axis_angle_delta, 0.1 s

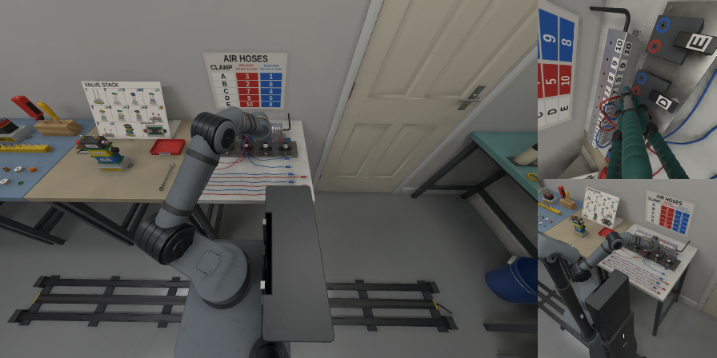R -17 -681 942, -1 -72 -70, -87 35 -35, 15. Base. Head -89 52. Camera -59 94 1547, 1 -61 -79, -100 -1 0

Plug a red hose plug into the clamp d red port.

position: 0.0 0.0 -0.3; rotation: -0.02 -1.00 -0.01 0.5; gripper: 0.0
base: 0.0 0.0 0.0
head: 0.1 0.0
